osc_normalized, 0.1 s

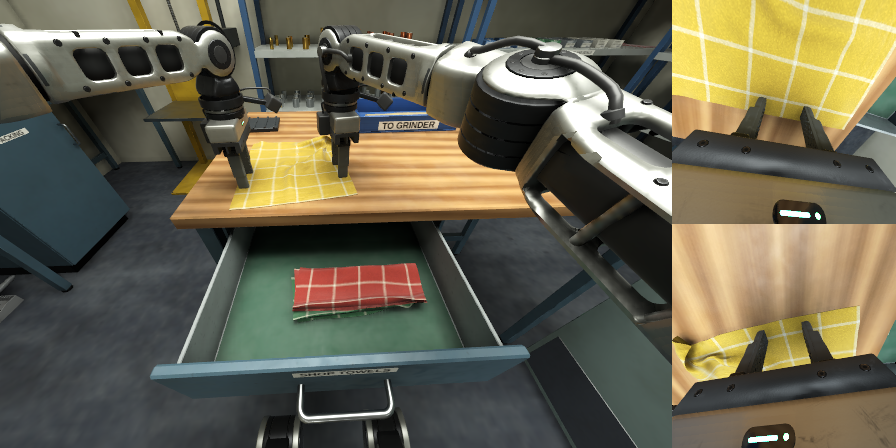R 585 -35 865, 0 0 -100, -98 -18 0, 49. L 554 169 865, 0 0 -100, -100 -9 0, 49. Base. Head -3 43. Camera 123 -4 1115, 73 -4 -68, -5 -100 0

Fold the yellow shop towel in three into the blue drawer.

[0.000, 0.000, -0.012, 0.000, 0.000, 0.000, 0.12, 0.000, -0.001, -0.012, 0.000, 0.000, 0.000, 0.11, 0.000, 0.000, 0.000, 0.000, 0.000]
